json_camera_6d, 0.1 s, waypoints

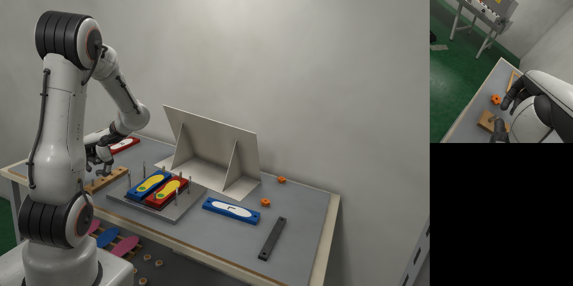R -424 108 1159, -16 90 40, -90 -30 32, 9, tips 25 45 155, 25 88 156, 9 62 105, -14 57 94, -30 55 84. Base. Camera 683, 11 -91 -39
{"arm": {"position": [-0.424, 0.108, 1.159], "rotation": [-0.411, 0.311, -0.857, -0.898, -0.302, 0.321], "gripper": 0.009, "thumb": [0.025, 0.045, 0.155], "index": [0.025, 0.088, 0.156], "middle": [0.009, 0.062, 0.105], "ring": [-0.014, 0.057, 0.094], "little": [-0.030, 0.055, 0.084]}, "base": [0.000, 0.000, 0.000]}

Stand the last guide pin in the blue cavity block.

{"arm": {"position": [-0.434, 0.121, 1.168], "rotation": [-0.407, 0.318, -0.856, -0.897, -0.317, 0.309], "gripper": 0.008, "thumb": [0.024, 0.044, 0.154], "index": [0.025, 0.088, 0.156], "middle": [0.009, 0.062, 0.105], "ring": [-0.014, 0.057, 0.093], "little": [-0.030, 0.056, 0.084]}, "base": [0.000, 0.000, 0.000]}
